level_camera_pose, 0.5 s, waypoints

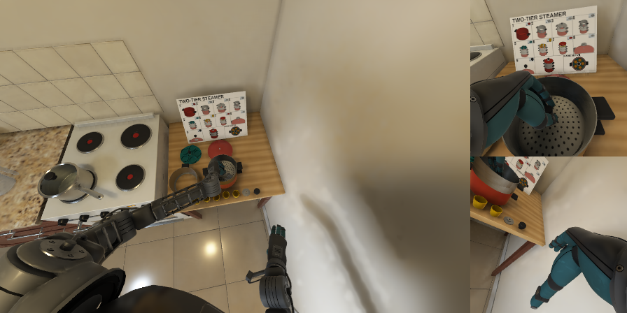R 165 763 -23, 20 98 8, 23 -13 96, 96, tips 15 -12 123, 21 106 124, 4 106 125, -13 107 122. L -69 828 341, 37 89 25, 49 4 -87, 15, tips 16 -31 124, 22 -59 125, 4 -62 125, -12 -56 121. Base. Head 25 63. Camera 1740, 0 89 45, 100 0 0
R541691244520598508523487596096t500500500i500500500m500500500r500500500 L483707335537589525549504413015t500500500i500500500m500500500r500500500 B500500500 E500500

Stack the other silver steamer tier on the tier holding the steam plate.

L474693329525589538566512426033t499508500i499488500m500492500r500485500
